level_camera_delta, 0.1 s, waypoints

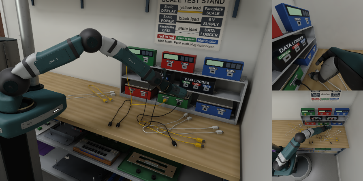R 278 438 1032, 31 65 69, 89 6 -46, 17, tips 16 24 124, 15 69 125, 6 44 74. Base. Camera 584, 2 37 93, 100 -5 0

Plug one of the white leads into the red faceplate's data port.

R513560504501500501501t500500500i500500500m500500500 B500500501
